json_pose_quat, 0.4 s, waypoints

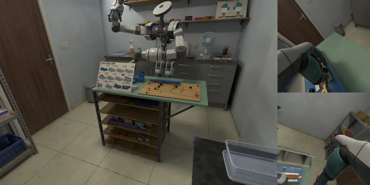R 650 -221 1495, 0 0 -100, 100 0 0, 119, tips 21 -14 152, 30 130 154, 6 130 155. L 603 -79 917, 3 -1 -100, -19 98 -2, 24, tips 22 -36 153, 34 -80 155, 9 -80 154. Base. Camera 1834 1044 1395, -70 -58 -41, -63 78 -4
{"right": {"position": [0.650, -0.221, 1.495], "rotation": [0.001, -0.707, -0.708, -0.001], "gripper": 0.119, "thumb": [0.021, -0.014, 0.152], "index": [0.030, 0.130, 0.154], "middle": [0.006, 0.130, 0.155]}, "left": {"position": [0.603, -0.079, 0.917], "rotation": [0.017, -0.097, 0.995, -0.008], "gripper": 0.024, "thumb": [0.022, -0.036, 0.153], "index": [0.034, -0.080, 0.155], "middle": [0.009, -0.080, 0.154]}, "base": [0.000, 0.000, 0.000]}

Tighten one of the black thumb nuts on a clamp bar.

{"right": {"position": [0.650, -0.221, 1.494], "rotation": [0.000, -0.707, -0.708, -0.001]}, "left": {"position": [0.602, -0.079, 0.915], "rotation": [0.041, -0.402, 0.915, -0.018], "thumb": [0.021, -0.035, 0.153], "index": [0.034, -0.081, 0.154]}}
